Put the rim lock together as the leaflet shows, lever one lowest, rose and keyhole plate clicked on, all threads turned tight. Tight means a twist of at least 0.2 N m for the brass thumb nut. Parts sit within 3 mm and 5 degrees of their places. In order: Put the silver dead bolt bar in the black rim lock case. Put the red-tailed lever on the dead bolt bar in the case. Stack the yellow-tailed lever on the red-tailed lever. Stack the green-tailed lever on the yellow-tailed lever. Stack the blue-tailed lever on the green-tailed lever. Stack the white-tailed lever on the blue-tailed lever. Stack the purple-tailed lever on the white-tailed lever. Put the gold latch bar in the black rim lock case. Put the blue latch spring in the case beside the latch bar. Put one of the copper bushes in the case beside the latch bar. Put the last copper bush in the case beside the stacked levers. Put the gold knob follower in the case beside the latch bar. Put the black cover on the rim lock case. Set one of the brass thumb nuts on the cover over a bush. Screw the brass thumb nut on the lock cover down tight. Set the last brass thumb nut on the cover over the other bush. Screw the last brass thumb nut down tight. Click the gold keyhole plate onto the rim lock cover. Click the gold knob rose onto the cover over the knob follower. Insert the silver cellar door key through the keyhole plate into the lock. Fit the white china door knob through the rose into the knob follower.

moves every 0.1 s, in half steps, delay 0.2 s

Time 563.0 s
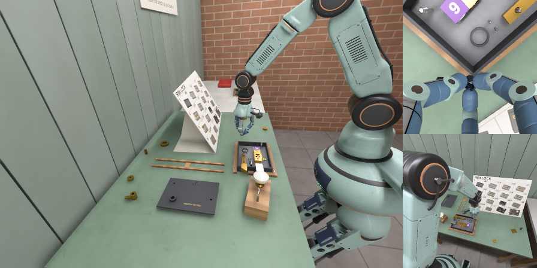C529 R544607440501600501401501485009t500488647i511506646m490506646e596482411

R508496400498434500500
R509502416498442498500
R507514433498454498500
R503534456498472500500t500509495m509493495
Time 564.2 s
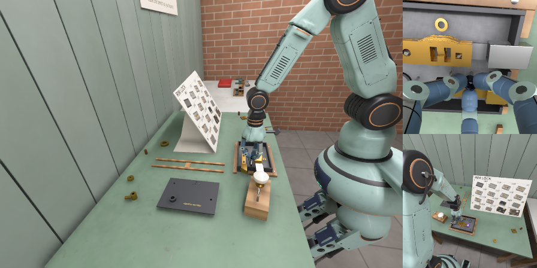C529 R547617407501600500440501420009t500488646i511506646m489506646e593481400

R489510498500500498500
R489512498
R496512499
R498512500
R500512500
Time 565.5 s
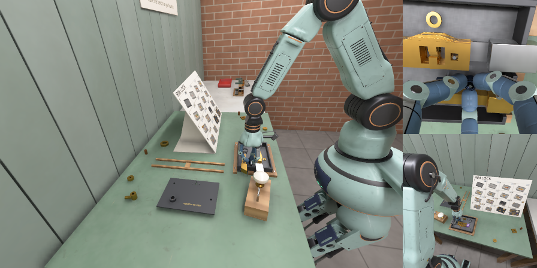C529 R545622407502600500440501420009t500488646i511506647m490506646e588485401

Rt500497500i502501500m497502500
hold
Rm498501500
R500502500
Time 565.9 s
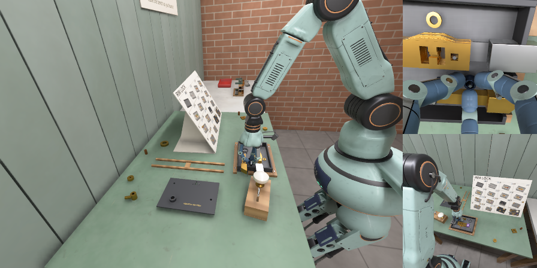C529 R545622407502600500440501420013t500485647i513507647m489506646e588485401

Rm497502501
hold
hold
R500492500m496502502
R500482500
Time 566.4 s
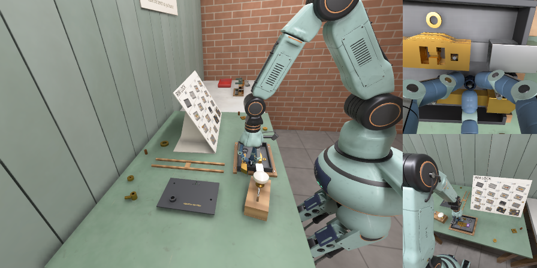C529 R545622407502600500440501420013t500484647i514507647m489506645e588485401

R500480500m498501501
R500482500m500500499
R500488500
Ri500501500m501500500
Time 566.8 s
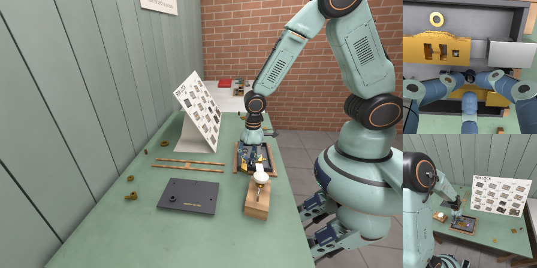C529 R545618407502600500440501420016t500484647i513507647m485508647e591483400

hold
hold
R500486500
R498470500
R501450504500502500500
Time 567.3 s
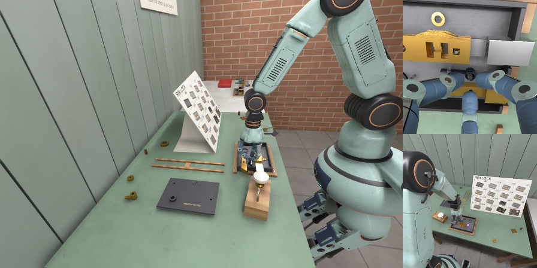C529 R545618407502600500440501420016t500484647i513508647m486508647e591483400

R500438512t500496500i504502500m496502500
R503446532500506500500
R505464556500510500500m497502500
R509484584500516500500
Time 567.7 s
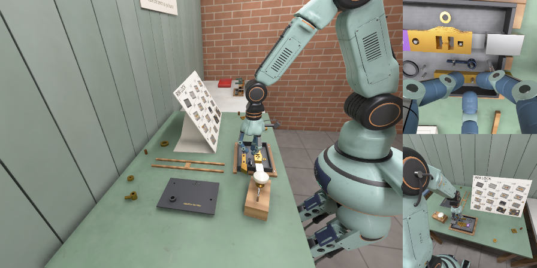C529 R545608408502600500439501421017t500483647i514509647m486508647e599478400

R509496604500518500500
R511502614502520500500
R512504620502522500500
R513504622502522500500
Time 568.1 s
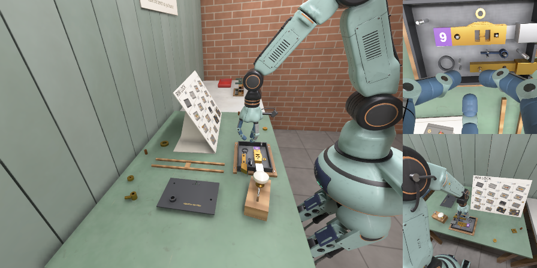C529 R547603425502600499431500427024t500480647i517510647m483510647e602478404

R513502622502522500500
R513502624502524500500
R513504624502524500500
R511504624502522502500
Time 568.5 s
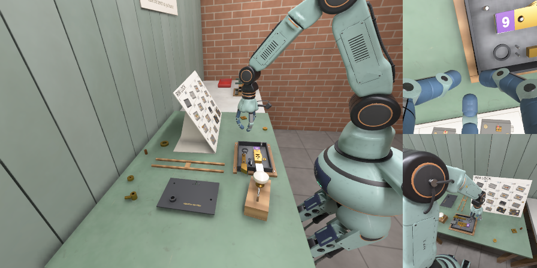C529 R550603451501600499420500439024t500480647i517510647m483510647e599481414

R513504624502522502500
R513504622504522499500
R513504622504522499500
R511502622502522500500
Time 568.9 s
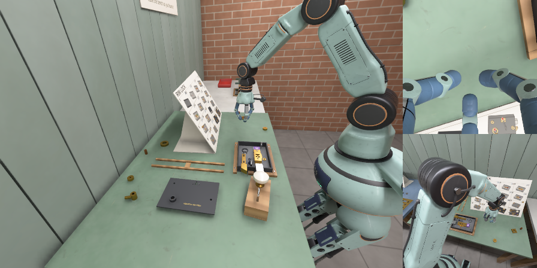C529 R553604478501600498411500454024t500480647i517510647m483510647e597487427

R511502622502522500500
R513504622502522502500
R512504620502522502500
R513504622502524502500
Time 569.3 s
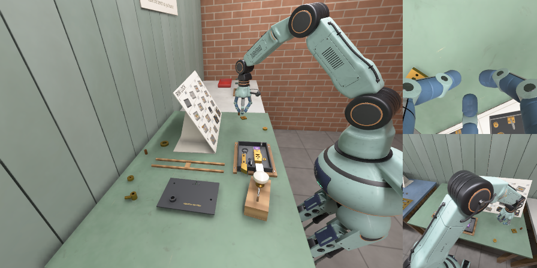C529 R556604504501600499405501470024t500480647i517510647m483510647e595497442

R512504616502522502500
R509510604502518502500
R507518586500516500500
R505534556500510500500
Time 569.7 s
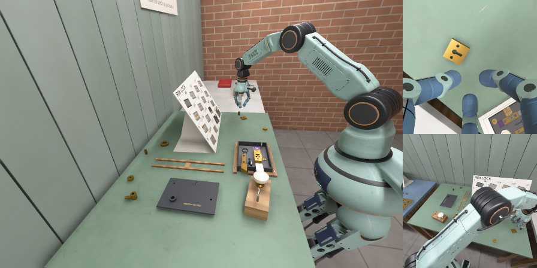C529 R559605533500600499401500488024t500480647i517510647m483510647e596517462

R503546532502506502500
R501544514
R501532504
R498516500
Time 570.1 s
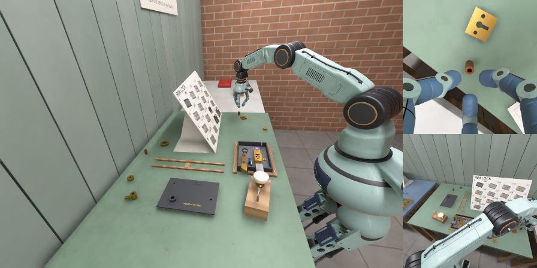C529 R560611544500600499400500495024t500480647i517510647m483510647e596528468

hold
hold
hold
R500510500
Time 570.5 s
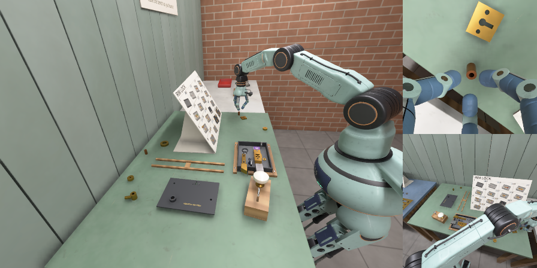C529 R560616544500600500400500495024t500480647i517510647m483510647e596530469

R498520500
R496524501
R496524501t500505500i495497500m505497500
R498522500
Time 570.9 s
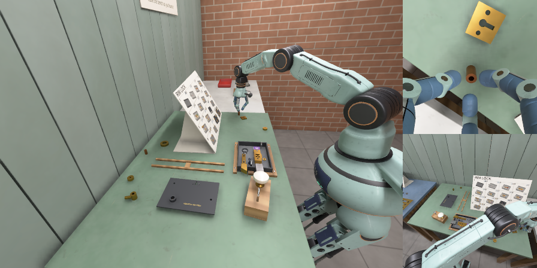C529 R559619544500600500400500495024t500480647i517510647m483510647e595532469

R500518500t500505500i495497500m505497500
R500510500t500505500i495497500m505497500
R500504500t500505500i495497500m505497500
Rt500501500i498499499m502499499
